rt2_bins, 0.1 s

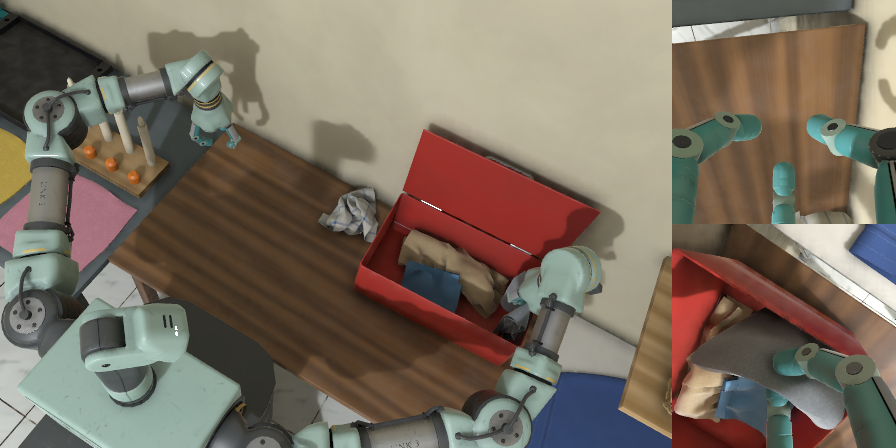R 585 -504 161, 21 0 -98, -98 -2 -21, 64, tips 0 -105 133, 7 -4 140, -8 -1 141. L 607 272 137, 17 0 -98, 90 41 16, 40, tips 0 28 147, 24 -14 146, -24 -14 147. Base. Camera -84 -304 1232, 49 18 -85, 49 -87 10

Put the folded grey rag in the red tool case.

0 128 128 128 128 128 128 140 128 128 128 128 128 128 128 128 128 128 128 128 128 128 128 183 128 128 128 128 128 128 128 128 128 128 128 128
